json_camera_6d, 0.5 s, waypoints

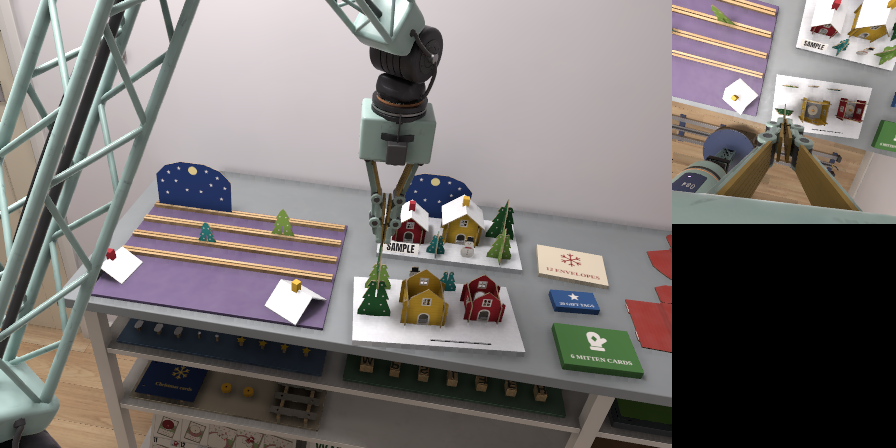R 89 10 1092, -6 82 57, 100 7 0, 1. Camera 857, 5 -82 -57
{"arm": {"position": [0.089, 0.010, 1.092], "rotation": [0.044, -0.569, 0.821, 0.997, 0.071, -0.004], "gripper": 0.001}}

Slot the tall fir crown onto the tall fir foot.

{"arm": {"position": [0.088, 0.047, 1.118], "rotation": [0.044, -0.569, 0.821, 0.997, 0.071, -0.004], "gripper": 0.000}}
